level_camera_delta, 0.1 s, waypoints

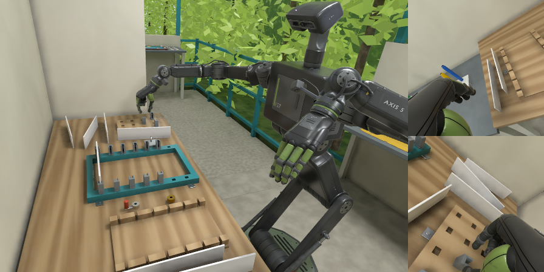R -278 492 1296, 0 100 0, -92 0 -38, 17, tips 15 25 125, 16 69 126, 6 43 74, -10 40 66, -22 38 59. L 232 327 538, 0 100 0, 80 0 60, 96, tips 15 12 123, 21 -106 124, 4 -106 125, -13 -107 122, -28 -104 102. Base. Camera 1434, 3 43 90, 100 -7 0

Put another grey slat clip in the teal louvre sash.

R493516509501500500499t500500500i500500500m500500500r500500500l501500499 L499500500500501500500 B500500500
